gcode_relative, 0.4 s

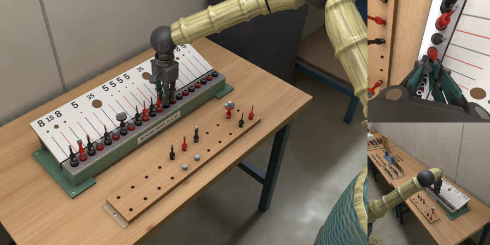R 828 -271 121, 0 1 -100, 97 -24 0, 13. Base. Camera 219 600 1043, 37 -61 -70, -85 -53 0

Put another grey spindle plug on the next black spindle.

G91 G1 X-0.3 Y-0.4 Z-9.3 A0.0 B0.0 C0.0 S0.0
